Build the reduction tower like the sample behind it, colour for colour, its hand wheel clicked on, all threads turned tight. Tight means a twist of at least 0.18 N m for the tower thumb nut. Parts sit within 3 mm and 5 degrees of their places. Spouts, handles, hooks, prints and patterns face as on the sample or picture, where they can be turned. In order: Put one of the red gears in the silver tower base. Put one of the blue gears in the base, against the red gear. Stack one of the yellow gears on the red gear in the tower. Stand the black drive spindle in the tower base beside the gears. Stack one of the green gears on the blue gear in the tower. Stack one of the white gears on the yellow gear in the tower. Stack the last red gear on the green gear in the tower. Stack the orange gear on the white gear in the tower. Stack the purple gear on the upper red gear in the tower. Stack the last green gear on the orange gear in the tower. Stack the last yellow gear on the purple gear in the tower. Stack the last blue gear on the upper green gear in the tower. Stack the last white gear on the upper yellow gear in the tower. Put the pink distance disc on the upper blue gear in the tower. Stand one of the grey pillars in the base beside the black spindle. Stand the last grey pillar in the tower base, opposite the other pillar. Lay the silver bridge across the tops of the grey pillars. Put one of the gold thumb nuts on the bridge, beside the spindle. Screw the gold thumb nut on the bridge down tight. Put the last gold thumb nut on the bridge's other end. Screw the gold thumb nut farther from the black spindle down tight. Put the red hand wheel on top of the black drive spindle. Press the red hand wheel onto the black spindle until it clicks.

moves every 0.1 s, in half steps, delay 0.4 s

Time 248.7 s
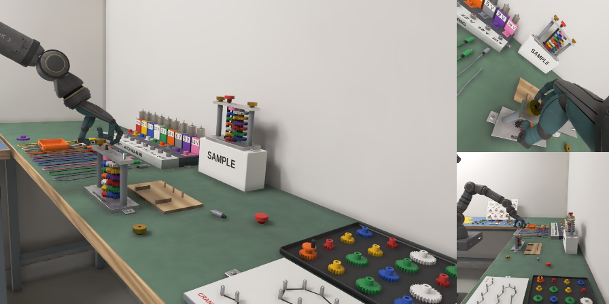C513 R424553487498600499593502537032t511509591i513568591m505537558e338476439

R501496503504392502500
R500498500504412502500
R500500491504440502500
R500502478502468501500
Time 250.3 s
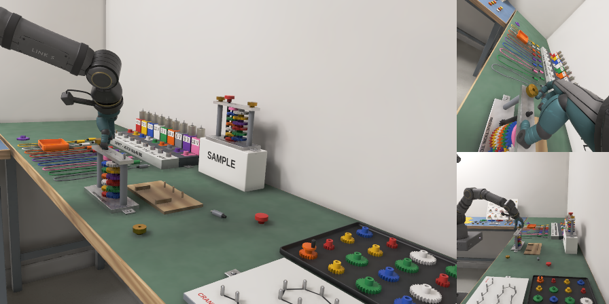C513 R429552479500600500486500599032t513509591i513570592m505537563e365486426

R459500515i500502500
R465502529
R478502538i499506500
R495502545i499507500
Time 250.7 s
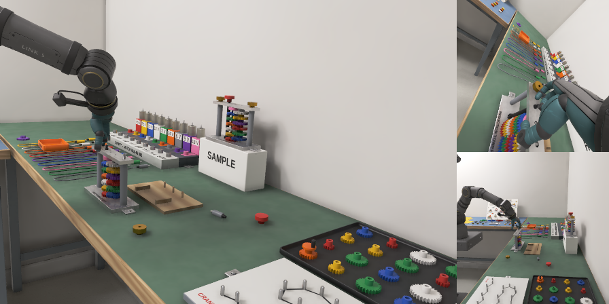C513 R427552473500600500487500599031t513509591i513568591m505537563e362483424

R511504540i499507500
R525502531
R527500521
Ri498501501
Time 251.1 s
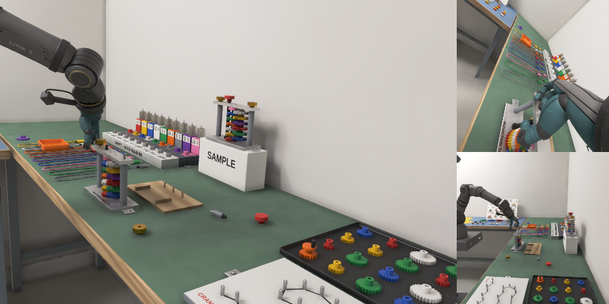C513 R420552476500600501486499599030t513509591i514566591m505537563e358480424

R510500503
Ri499498500
Ri500497500
Ri500497500
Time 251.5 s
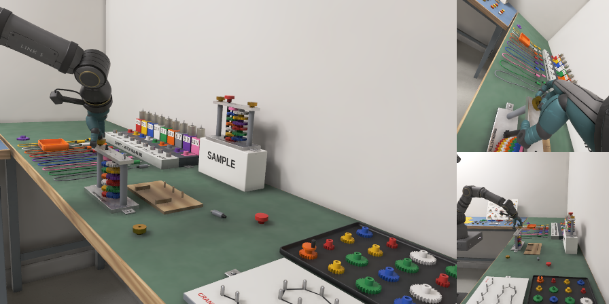C513 R423552482500600500486500599033t513509591i513573591m505537563e361483427

R508500497i500496500
R522500493
R531500484i500496499
R532500474
R520500465i500495499
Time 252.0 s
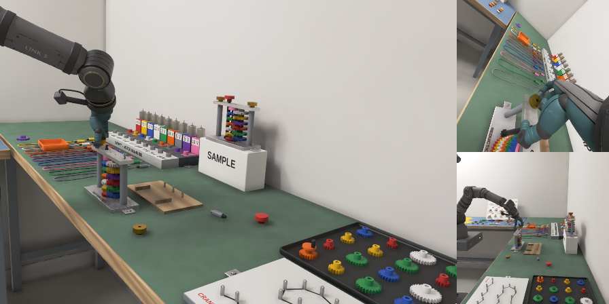C513 R424552483500600500486500599033t513509591i512572592m505537563e362484427

R504498462
R489498465i500499500
R477500470i500501500
R467500481
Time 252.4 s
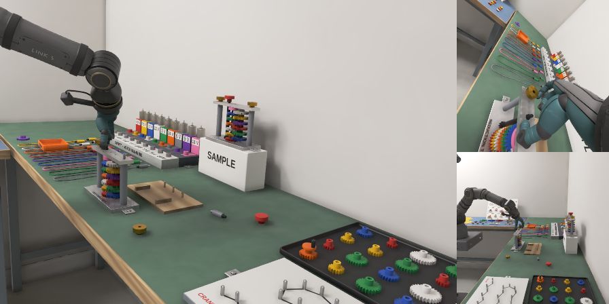C513 R429552480500600500486500599032t513509591i513570591m505537563e364486427

R459502497i500501501
R460502513i500502501
R465502529i499504501
R478504538i499506501
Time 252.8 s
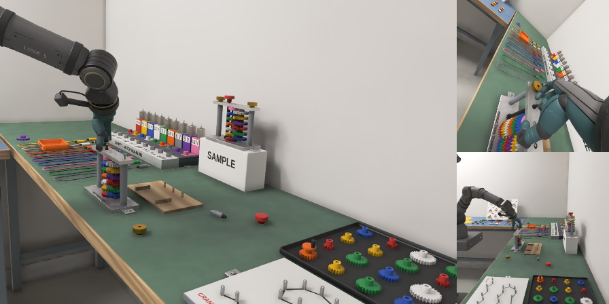C513 R428552474500600500487500599031t513509591i513568591m505537563e363484424

R495504545i499508501
R511504540
R525500531i499504500
R534500518
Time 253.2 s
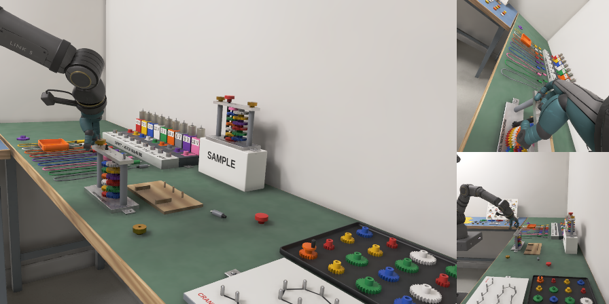C513 R421552475500600501486499599029t513509591i513565591m505537563e359481423

R540500505i499501500
R540500489i499498500
R533500476i500497499
R519500467i500496499
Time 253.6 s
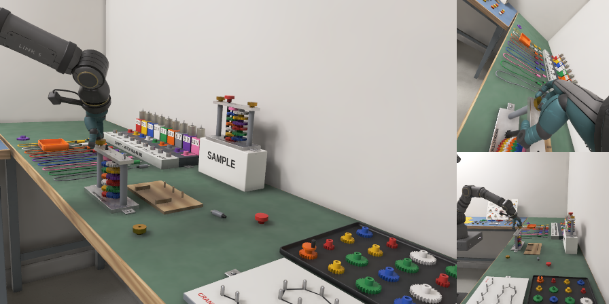C513 R422552482500600500486500599033t513509591i513573592m505537563e360482426

R505498464i500496499
R491500466
R477500470
R465502480
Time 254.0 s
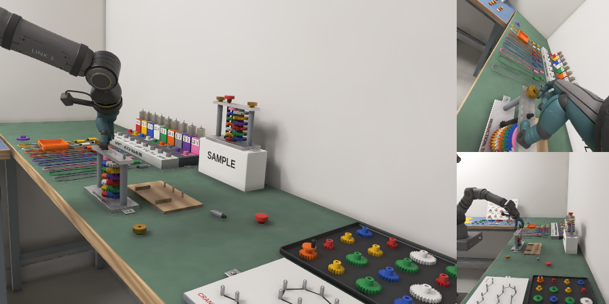C513 R429553480500600500486500599033t513509591i512573591m505537563e365486427

R457502496i500498501
R457504514
R465506529
R479506536i499504501
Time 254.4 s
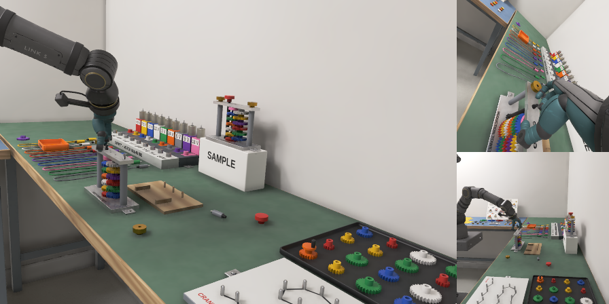C513 R428552474500600501488499599032t513509591i513570591m505537563e363484424

R494506542i499505501
R511506540497500501500i499505501
R524504533
R535502520i499504501
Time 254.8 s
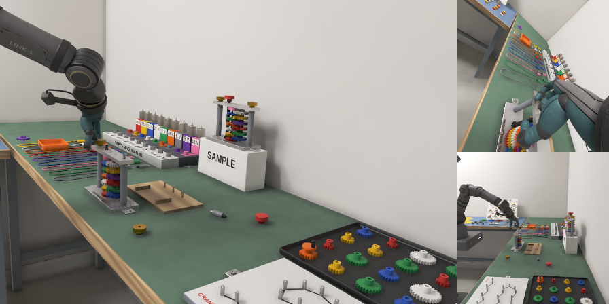C513 R421552475500600501487499599030t513509591i513566591m505537563e359481423

R542502506i498502500
R541500490
R533500476i499497499
R519500467i500496499
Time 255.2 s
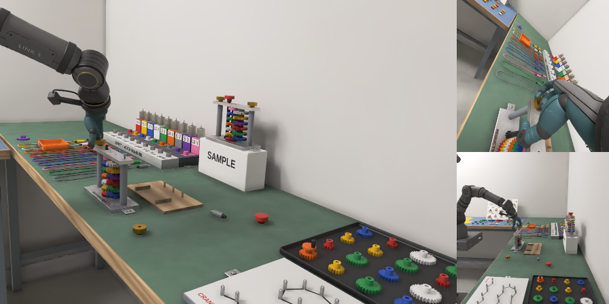C513 R422553482500600500486500599032t513509591i514571592m505537563e360483426

R506500463
R491500466i500497500
R479498471
R467500481
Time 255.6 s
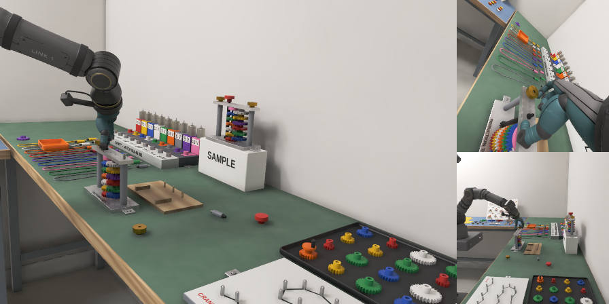C513 R429553480500600500486500599033t513509591i512573592m505537563e365486426

R457500496
R458502512
R465502529
R480504539i499505500
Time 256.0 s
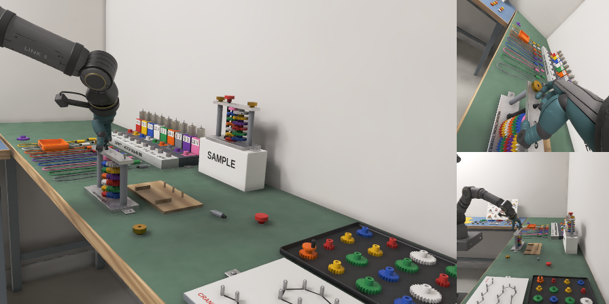C513 R428553474500600500487500599031t513509591i513569591m505537563e363484424

R495504545i499507501
R513504540i499507501
R525500531i499505500
R527500521
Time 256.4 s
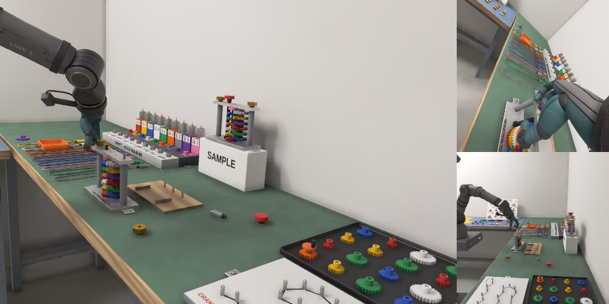C513 R421552475500600501487499599029t513509591i513564591m505537563e359481423

hold
hold
Ri499498500
Ri500497500
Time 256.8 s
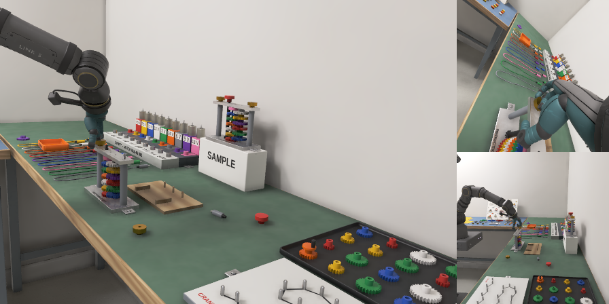C513 R422553482500600500486500599033t513509591i513572592m505537563e360483425

Ri500496500
R503500499
R508500497i500496500
R512500495i500496500
R515498492i500496500
R515500492i500495500
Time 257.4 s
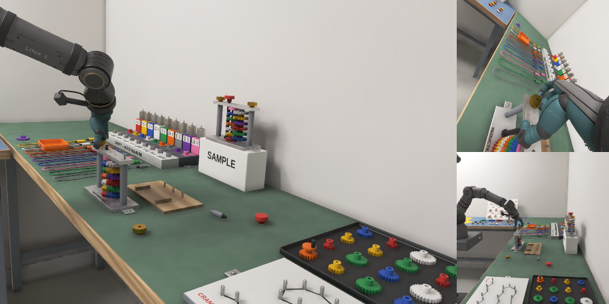C513 R424553483500600500486500599033t513509591i512572591m505537563e362484426

R514500490i500495499
R514500487i500494499
R512500486
R510498485i500494499
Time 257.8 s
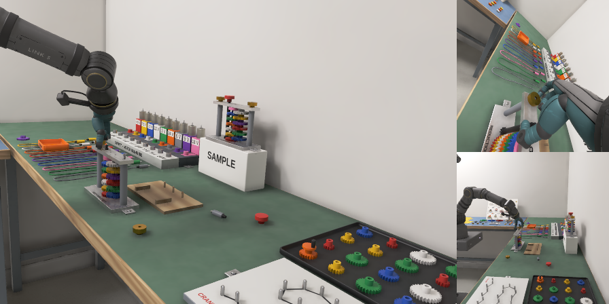C513 R426553483500600500486500599033t513509591i512572592m505537563e363485427

R507498486
R506498485
R503500486
R501500485
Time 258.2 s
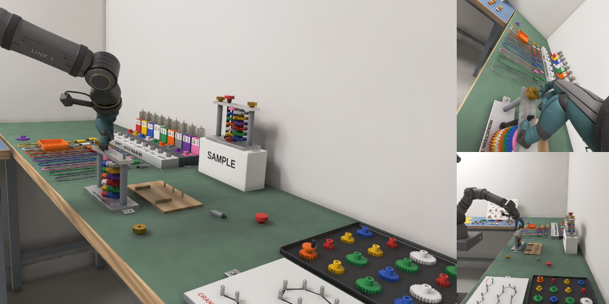C513 R428553481500600500487500599032t513509591i513570592m505537563e365486426

R498500486i500500499
R498498487
R496498487i500501500
R494498486
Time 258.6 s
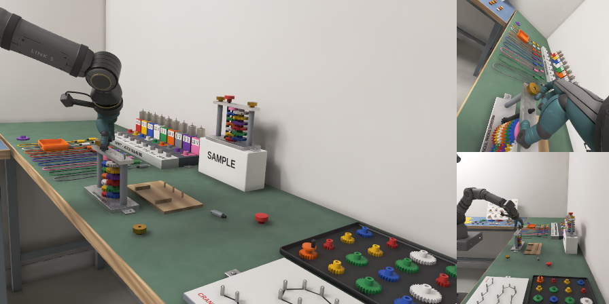C513 R429553478500600500487500599030t513509591i513566591m505537563e365487426

R491500486i499500501
R488500489
R486500493
R482500495i500501500
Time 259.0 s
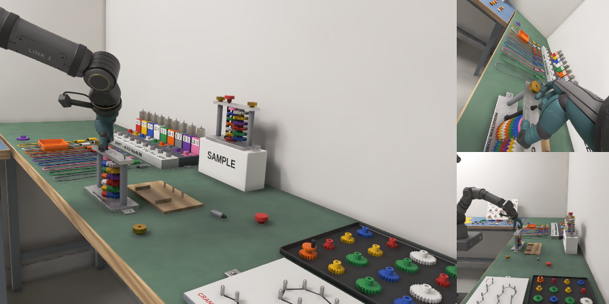C513 R429553476500600500487500599031t513509591i513568591m505537563e365486425

R481500497
R480500499i499503500
R480500503
R481500506i499505500
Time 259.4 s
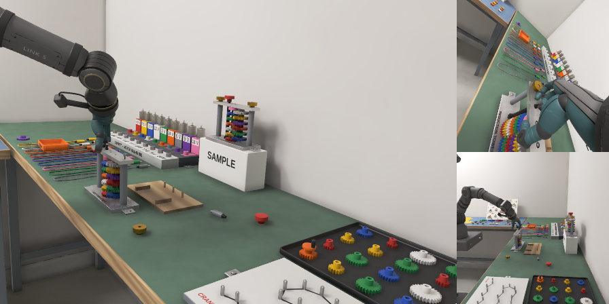C513 R428553474500600500488500599030t513509591i513567591m505537563e363484423

R482502509
R485502512i499507501
R485502515
R489502517i499509501
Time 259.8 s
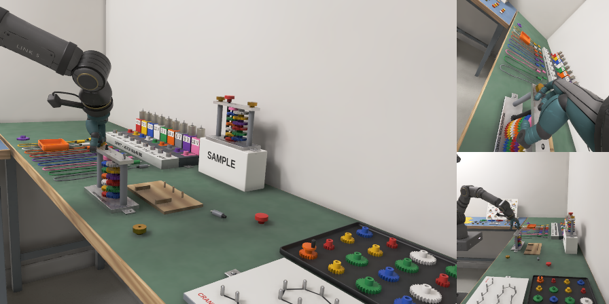C513 R425553473500600500487500599030t513509591i513566591m505537563e361483422

R490502520
R493502519i498510500
R496502521i497510500
R500502518
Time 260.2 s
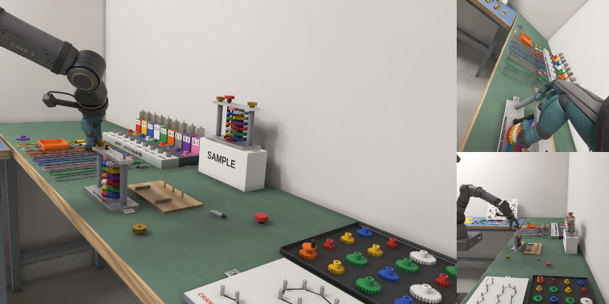C513 R422553473500600501487499599029t513509591i513565591m505537563e360481422

R501500516
R501500516i499502500
R503500515i499500500
R506500514i499499500
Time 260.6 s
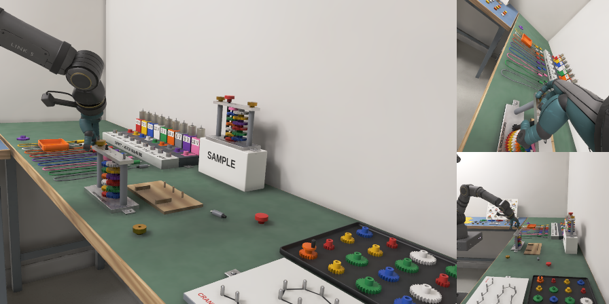C513 R420553476500600501486500599033t513509591i513573591m505537563e359481423

R509500514i499498500
R509500514i499498500
R512500511
R515500510i499499500
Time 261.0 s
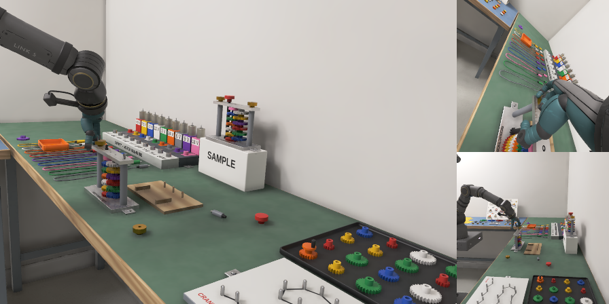C513 R420553479500600500486500599034t513509591i512574592m505537563e359481424

R519500507
R520500506
R521500504
R519500499i498497500
